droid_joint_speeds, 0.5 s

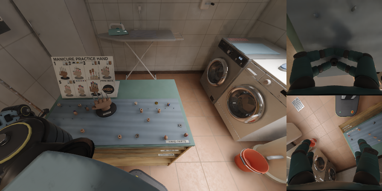R joints 0 133 35 114 -37 96 131, 333 -240 456, 0 0 -100, 0 100 0, 112, tips 19 -66 131, 19 66 131, -19 66 131, -19 -66 131. L joints 93 131 -126 86 -89 55 -114, 71 655 7, 1 0 -100, 36 -93 0, 0, tips 19 5 108, 19 -7 108, -19 -14 108, -19 13 108. Torso joints 755. Base. Head 29 49. Camera 119 38 633, 58 31 -75, 48 -88 0

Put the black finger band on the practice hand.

[0.00, 0.00, 0.00, 0.00, 0.00, 0.00, 0.00, 0.00, 0.000, 0.000, 0.000, 0.000, 0.000, 0.000, 0.000, 0.000, 0.000, 0.000, 0.000, 0.000, -0.19, 0.10, 0.30, 0.19, 0.02, 0.15, 0.04, 1.00, 0.000, 0.000, 0.000, 0.000, 0.000, 0.000, 0.000, 0.000, 0.000, 0.000, 0.000, 0.000, -0.001, 0.000, 0.000, 0.000, 0.00, 0.00]
